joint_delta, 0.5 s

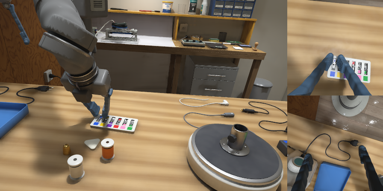R joints 83 -4 -80 81 124 -123 74, 473 136 176, 0 0 -100, -79 62 0, 124. L joints 89 9 124 56 18 104 113, 458 523 30, -48 -16 -87, -32 95 0, 11. Camera 824 841 319, -80 -40 -44, -47 88 5

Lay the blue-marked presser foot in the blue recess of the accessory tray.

L587457480662486462437519
